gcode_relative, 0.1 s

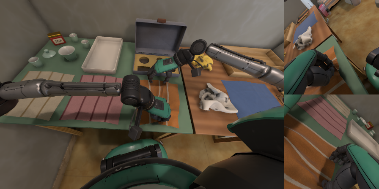R 447 -203 30, 1 2 -100, 30 95 2, 54, tips 15 12 124, 21 81 126, 4 82 125, -13 82 122, -27 83 109. L 263 -134 15, 0 0 -100, 29 96 0, 0, tips 18 -59 117, 21 -68 125, 4 -55 125, -12 -56 121, -28 -61 109. Base. Head -15 47. Camera 175 -21 421, 47 -18 -87, -25 -97 6

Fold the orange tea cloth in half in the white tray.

T1 G91 G1 X-0.1 Y-0.4 Z1.0 A0.0 B0.0 C0.0 S55.0
